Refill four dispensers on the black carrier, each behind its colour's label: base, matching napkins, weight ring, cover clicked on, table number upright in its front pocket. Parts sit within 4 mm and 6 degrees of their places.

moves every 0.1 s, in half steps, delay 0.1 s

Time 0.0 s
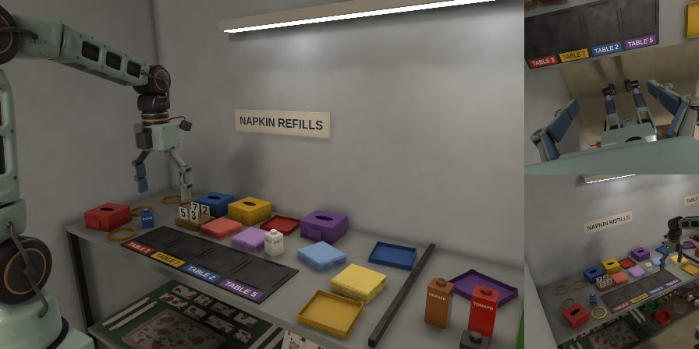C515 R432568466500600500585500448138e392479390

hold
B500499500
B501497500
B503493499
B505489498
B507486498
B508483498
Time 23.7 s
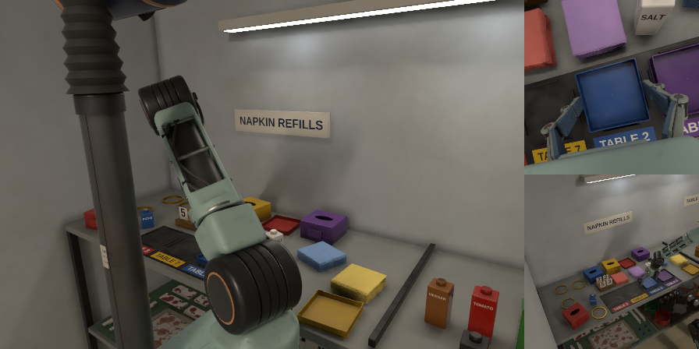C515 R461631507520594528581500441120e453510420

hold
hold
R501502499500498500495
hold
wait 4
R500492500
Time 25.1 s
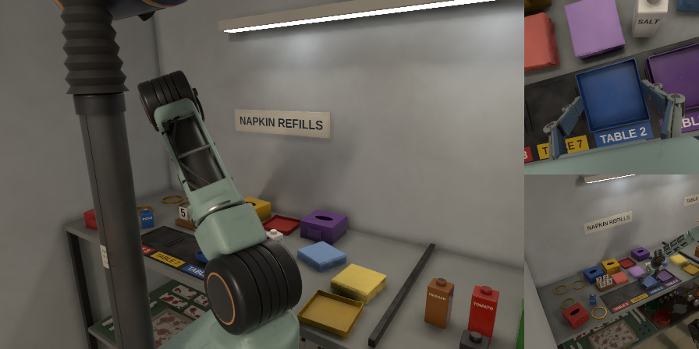C515 R460628506520594528581500441119e453508418

hold
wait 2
R499508501499500501500
R499516501497500503500
R500518500497500503500
R500514500
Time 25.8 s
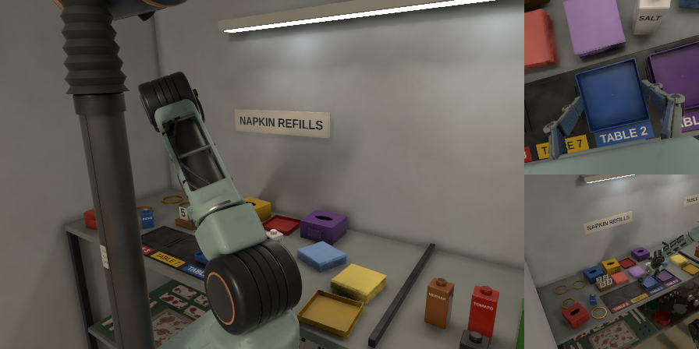C515 R460630506520594526581500441119e453508419

R500508500
hold
hold
R500502500500500500510
hold
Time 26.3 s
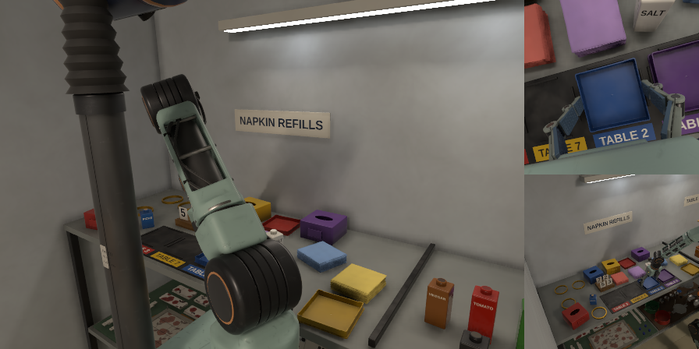C515 R460632506519595526581500441119e454509420

hold
hold
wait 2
R503484503499496501500
R508466509499486501500
R518450524494466502500
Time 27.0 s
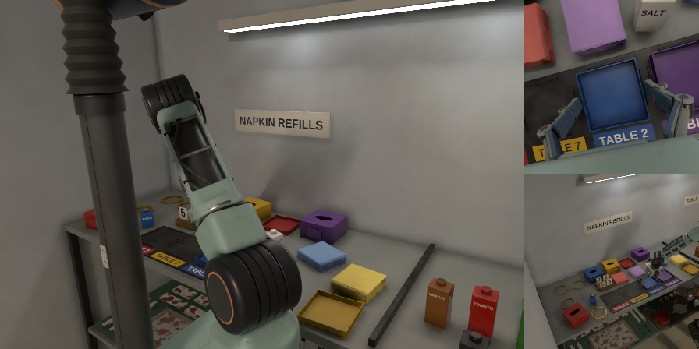C515 R460631506518595526581500442129e455509420

R527444537488448505500
R534444547487436506500
R532454549486432505500
R534468550486430502500
R535482549484430500500
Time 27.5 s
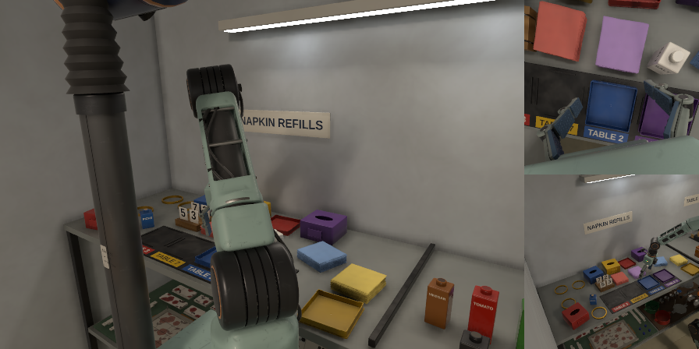C515 R467617516503598522599500486129e475505425

R537496550485430498500
R535508549486430496500
R535520549488430495500
R535524549489432494500
R530532543491440492500
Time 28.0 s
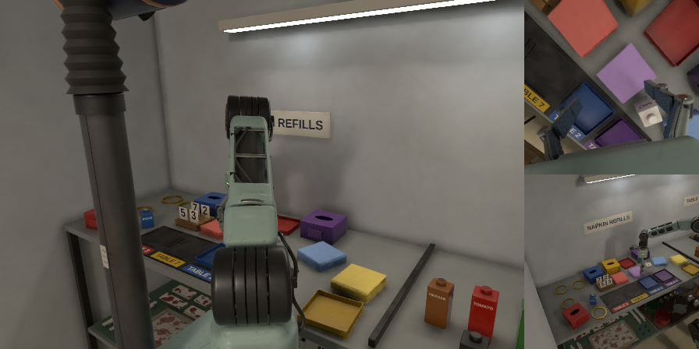C515 R476616529496600507587500550129e489522440

R525536537493450493500
R517532525498466494500
R508524515499482496500
R500512506
hold
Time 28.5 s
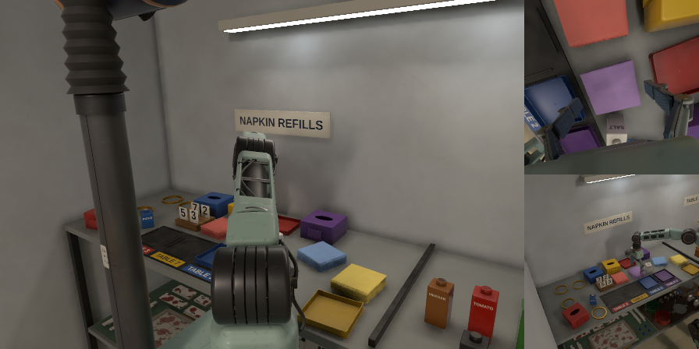C515 R482624537500600500561500580129e489544450

hold
hold
hold
R503512500
R504522499501500501500
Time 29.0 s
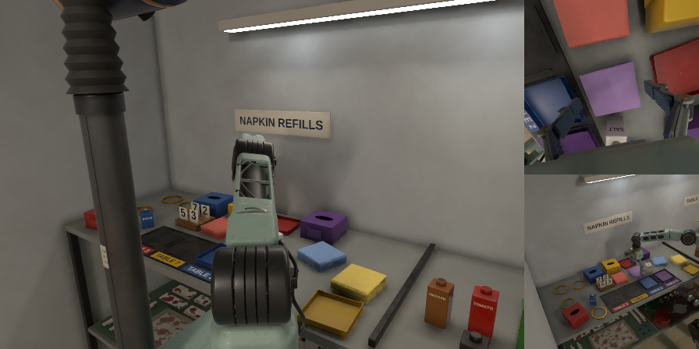C515 R482625537500600500560500580129e489544450

R504526499
R501518501
R500512500
R500504500
hold
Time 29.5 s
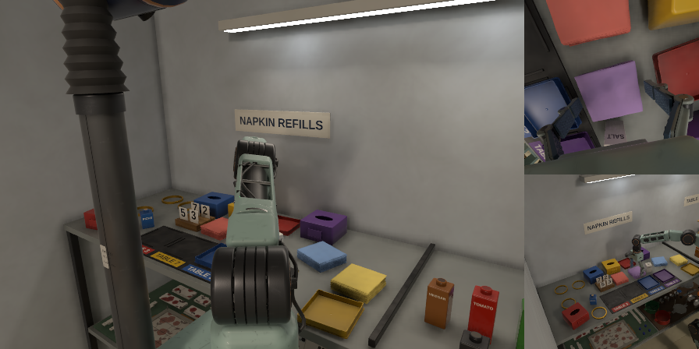C515 R483630537500600500560500580129e490545450

R500498500500500500472
hold
hold
hold
hold
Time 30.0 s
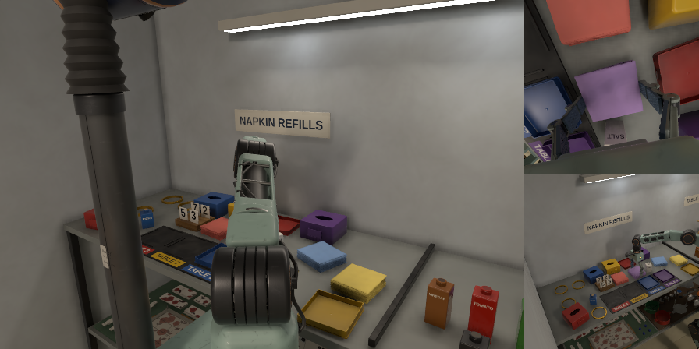C515 R483630537500600500560500580106e490545450

hold
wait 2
R500488500
R500466500
R499434501
R499410499
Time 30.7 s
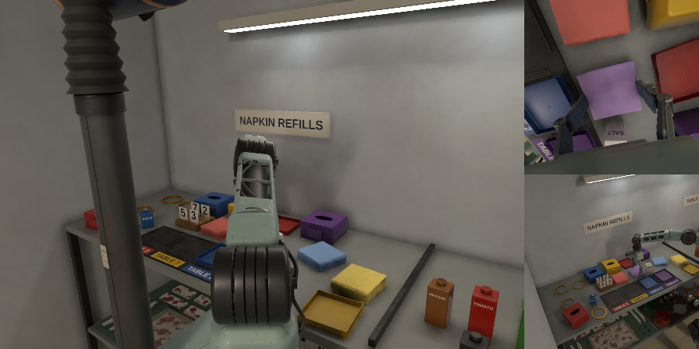C515 R483627537500600500560500580102e490543450

R502406490500508500500
R503414479500518500500
R507440456499536499500
R510464435500554500500
R512484420499564501500
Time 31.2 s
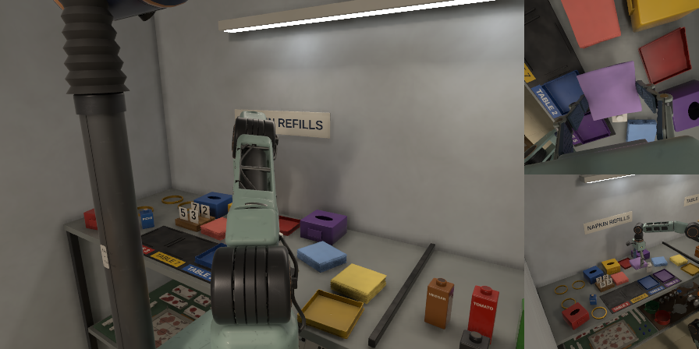C515 R483605532500600501571499570102e490529444

R514494416499568501500
R514500413497572500500
R511502413497570500500
R511508413499572501500
R512516414500570500500
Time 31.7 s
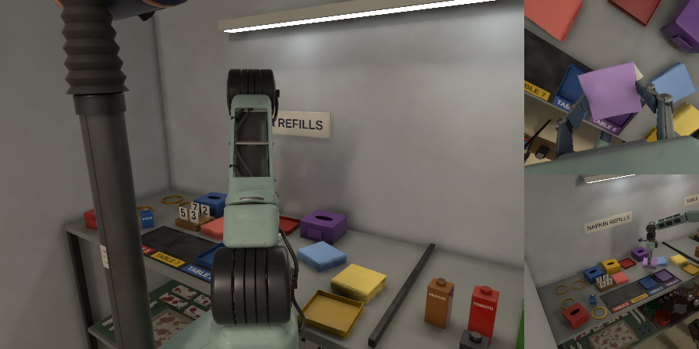C515 R487603510500600501599500513101e490504426

R512534411497572500500e480462451
R511550418497568500500
R508560434497556500500
R506558449499542501500
R503544468500526500500
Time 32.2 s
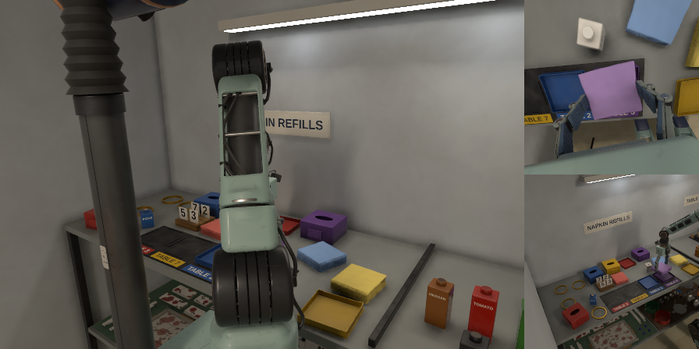C515 R490613488500600500588500452101e487495414

R502528485499512499500
R502512496
R500506500500500500500
hold
R500500500500500500500
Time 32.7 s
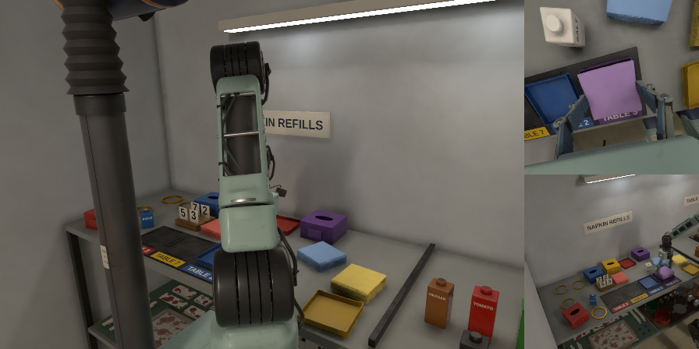C515 R490621484500600500581500441101e486495415

R500500500
hold
hold
R497506500
R496514498500502500500
R496524498
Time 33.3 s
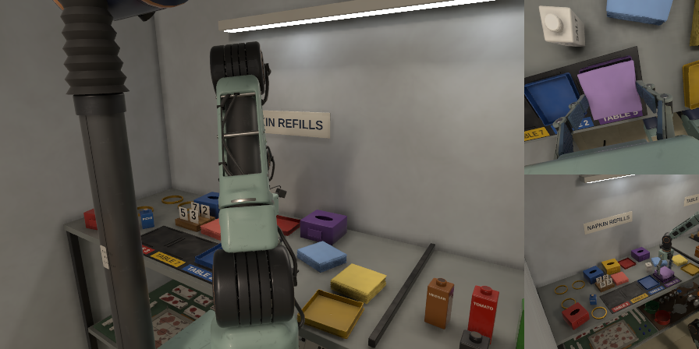C515 R490621483500600500581500441101e486496415

R499528499
R500524500
R500516500
hold
R500502500
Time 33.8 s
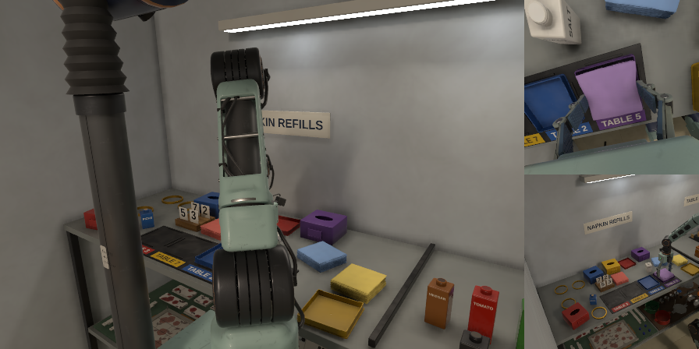C515 R490627483500600500580500441102e485498418

hold
hold
R500502500500500500517
hold
hold
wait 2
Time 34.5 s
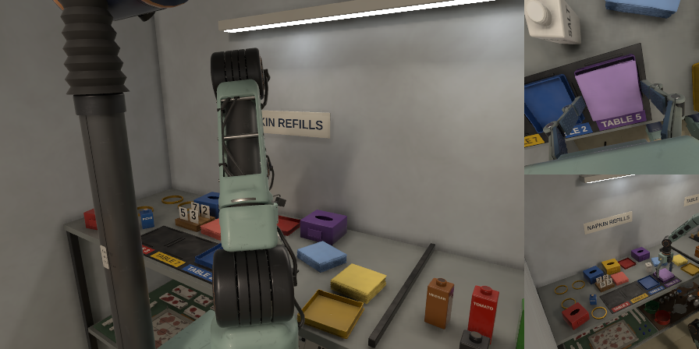C515 R490627483500600500580500441119e485498418

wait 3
R503484497
R509472492500500500519
R523470474
R539478457500498500500
R556488440500496500500
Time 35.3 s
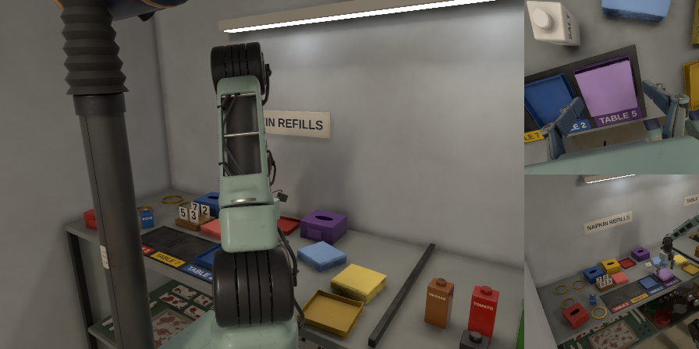C515 R492623481500600500581500441129e487495415

R564500427499496501500
R571506421
R571506424500496500500
R571504421499496499500
R571504421
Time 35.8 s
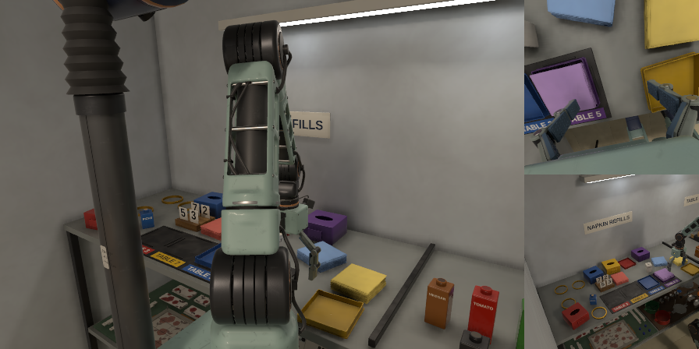C515 R510622462499600501583501444138e494488403

R571506424499498499500
R570508422499496499500
R558514436
R543522452497498500500
R527526470497498500500
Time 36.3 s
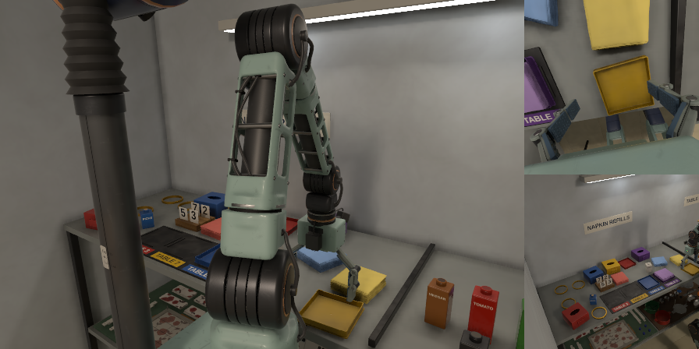C515 R528624442500600501584501446138e501485394

R515522487
R505512493
hold
R500500500
hold
